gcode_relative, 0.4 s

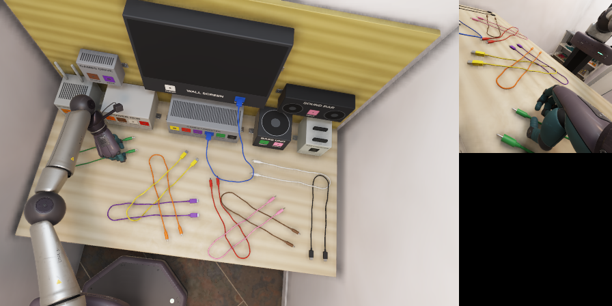R 645 64 24, 10 -22 -97, -91 -42 0, 6, tips 18 32 107, 18 62 108, 6 43 74, -10 40 67, -21 39 60. Base. Camera 310 -265 1158, 33 -6 -94, 12 -99 11

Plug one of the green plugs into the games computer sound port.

G91 G1 X6.2 Y-10.9 Z-18.4 A0.0 B0.0 C0.0 S5.9
